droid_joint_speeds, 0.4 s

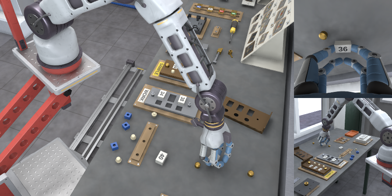R joints 78 52 90 -11 20 -68, 391 -688 37, 0 -32 -95, 100 0 0, 35, tips 18 -25 146, 18 26 146, -18 9 141, -18 -8 141. Torso joints 459. Base. Camera -115 -864 830, 49 49 -72, 71 -70 1

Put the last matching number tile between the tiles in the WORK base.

[-0.24, -0.26, 0.28, -0.68, 0.32, 1.99, 0.84, 0.000, 0.000, 0.000, 0.000, 0.000, 0.000, 0.000, 0.000, 0.000, 0.000, 0.000, 0.000, 0.000, 0.000, 0.000, 0.000]
